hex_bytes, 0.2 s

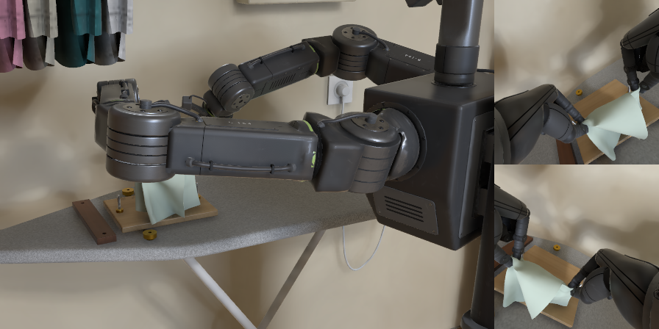R -119 398 1196, -24 97 -10, -38 1 93, 0, tips 6 33 103, 15 35 103, 5 38 53, -8 36 47, -18 35 42. L -216 400 1150, 22 97 11, 44 0 -90, 0, tips 13 -26 104, 15 -37 104, 5 -37 53, -9 -36 47, -18 -35 42. Base. Camera 1405, 0 32 95, 100 0 0

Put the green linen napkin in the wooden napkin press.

7C890B8E58857F5823FFF8008008008008008008008008008008008008008008007CC6FC8EE7878007D0FFF800800800800800800800800800800800800800800800800800800
